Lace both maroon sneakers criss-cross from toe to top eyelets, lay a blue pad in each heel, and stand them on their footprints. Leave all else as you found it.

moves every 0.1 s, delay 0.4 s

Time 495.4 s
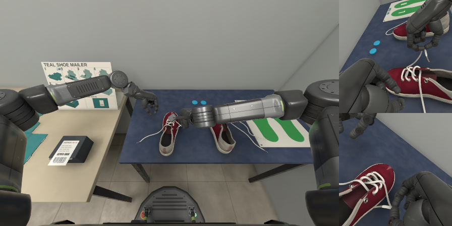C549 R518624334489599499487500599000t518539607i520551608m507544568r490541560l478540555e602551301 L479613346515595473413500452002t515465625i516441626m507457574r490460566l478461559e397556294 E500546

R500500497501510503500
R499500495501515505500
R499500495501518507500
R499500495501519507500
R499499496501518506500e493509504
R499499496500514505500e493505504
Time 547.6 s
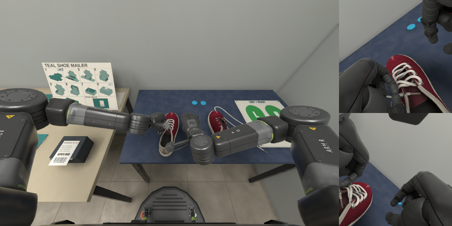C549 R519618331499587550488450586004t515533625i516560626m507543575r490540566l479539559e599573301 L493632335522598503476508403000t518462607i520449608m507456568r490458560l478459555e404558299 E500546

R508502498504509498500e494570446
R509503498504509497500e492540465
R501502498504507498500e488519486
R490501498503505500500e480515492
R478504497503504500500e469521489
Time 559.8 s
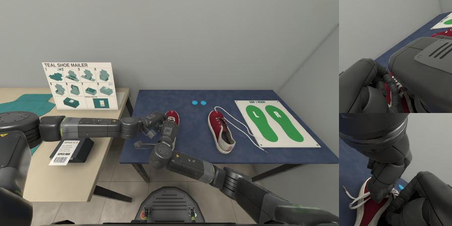C549 R501632333513586549516450585000t515534624i518546624m507544574r490540565l479539559e565626270 L496632340542589516456536417000t518462607i520449608m507456568r490458560l478459555e394570289 E500546

R501495500m500500497r500500497
Rt501511497i501496498m500500497r500501498l500501498
Rt501511497m500500497r500501498
Ri500494498m500500497
R501499500m500501498r499501499l500501499
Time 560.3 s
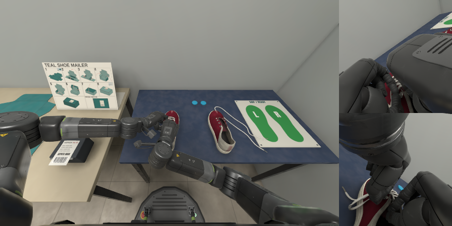C549 R501631333513586548516450585000t515535625i518545624m507544569r490540560l479539555e564626270 L496632340542589516456536417000t518462607i520449608m507456568r490458560l478459555e394570290 E500546

Rl500501499
Rr500501499
Rr500501499
hold
hold
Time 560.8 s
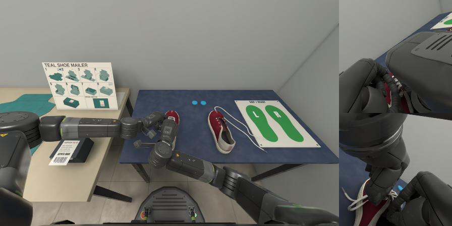C549 R501630333513586549516450585000t514536625i517547624m507544565r490541558l478540553e564626271 L496632340542589516456536417000t518462607i520449608m507456568r490458560l478459555e394570290 E500546

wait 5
Rt502507498i501496498m500500501r500500501l500500501
Rt501506498i501497499m500500502r500500502
Rm500499502l501500502
R501498497503499499500m500499502r500500502
R502496493508498498500l501499501
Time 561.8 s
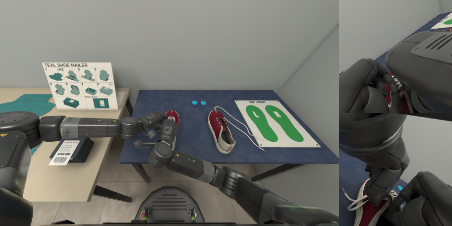C549 R501630333513586549516450585000t514536625i517547624m507545564r490542557l478541552e564626271 L496632340542589516456536417000t518462607i520449608m507456568r490458560l478459555e394571290 E500546

R503491489510498497500t501505499i500500499m500500501r500499501l500499501
R505486487510499498500m500500501
R513481489m500500501r500500501l500500501 L501499499498499498500
R525480492t501504498i500501500m500500502r500500501 L500500500496499495500
R537480497497500500500i500502500l501500501e525500490 L500501500493498492500
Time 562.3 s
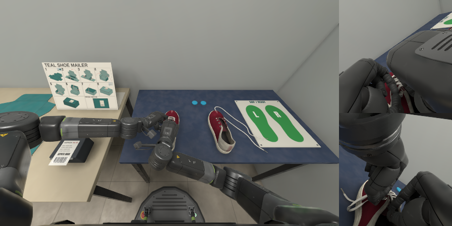C549 R501630332513584552514446583000t514537624i518548625m507544567r490542560l479541554e565626270 L496632340542589516456536417000t518462607i520449608m507456568r490458560l478459555e394571289 E500546

R545483499493500501500m500500502r500500501l501500501 L499501501490497490500
R542486501493500502500t501505499i500501500m500500501 L499501501489497489500
R533490501494501501500t501505499m500500499 L499501501489497489500
R519494501r500500499l500500499 L499501501492498491500
L499500500494499493500
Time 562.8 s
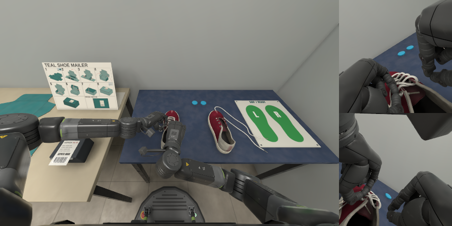C549 R510621328514580559513440579000t514536624i518547624m507544569r490541561l478540555e573626268 L496632340548587512460534415000t518462607i520449608m507456568r490458560l478459555e393572288 E500546

R502499499500500500500 L500500500496499496500
hold
hold
R500499500
hold
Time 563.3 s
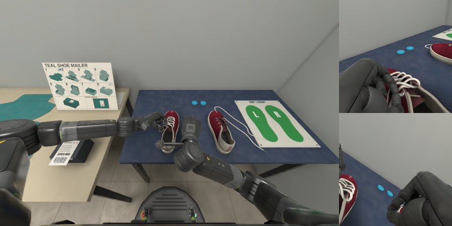C549 R524617329513585552514447584000t514536624i518547624m507544569r490541561l479540555e582625266 L495632340561579501468526409000t518462607i520449608m507456568r490458560l478459555e391575286 E500546

Rt500504498i500503500
Rt500496500i499514503
Rt500478503i498532505m500500502r500500501
Rt499465502i498551500m500500504r500500502l500500502
Rt501459498i499549496m500500505r500498503l500500503
Rr500498503
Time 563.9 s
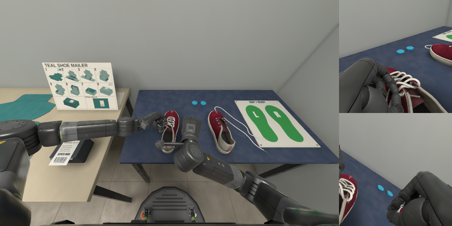C549 R524617329513585552514447584000t514536624i518547624m507544569r490541561l479540555e582625266 L496633340563578500469525408000t518462607i520449608m507456568r490458560l478459555e392575286 E500546

Rt501482496i500516496r500499503
Rl500500501
Ri499503499l500500501
Rt500508502i499497501l501499502
Rt500515502i499491502
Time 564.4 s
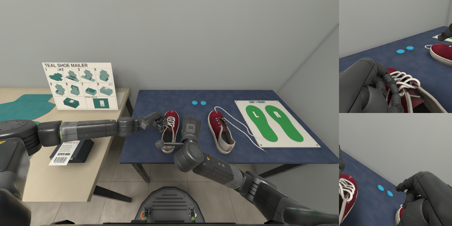C549 R524617329513585552514447584062t515495625i516600626m507543573r490540564l478540558e582625266 L496633340562578500469525408000t518462607i520449608m507456568r490458560l478459555e392575286 E500546

Rt501516500i500488502
Rt500512496i500489501
Rt500510490i500489494
Rt501511484i500489489
Rt501509486i501488483
